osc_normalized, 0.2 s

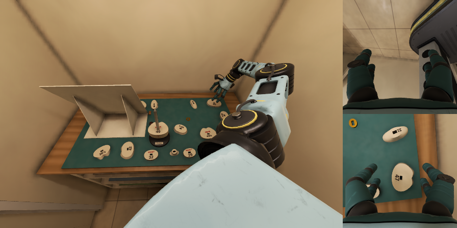R 314 -697 956, 31 25 -92, 62 -78 -1, 92, tips 19 -54 131, 19 54 131, -19 54 131, -19 -54 131. L -79 288 505, -42 -12 -90, 62 -76 -19, 112, tips 19 66 131, 19 -66 131, -19 -66 131, -19 66 131. Base. Head -46 50. Camera 104 -57 1479, 44 -45 -77, -72 -70 0

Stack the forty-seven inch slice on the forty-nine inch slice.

[0.001, -0.025, -0.057, -0.020, 0.024, -0.027, -0.65, 0.000, 0.000, 0.000, 0.000, 0.000, 0.000, 0.000, 0.000, 0.000, 0.000, 0.000, 0.000, 0.000, 0.000, 0.000, 0.000, 0.000, 0.000, -1.00, 0.000, 0.000, 0.000, 0.000, 0.000, 0.000, 0.000, 0.000, 0.000, 0.000, 0.000, 0.000, 0.000, 0.000, 0.000, 0.000, 0.000]
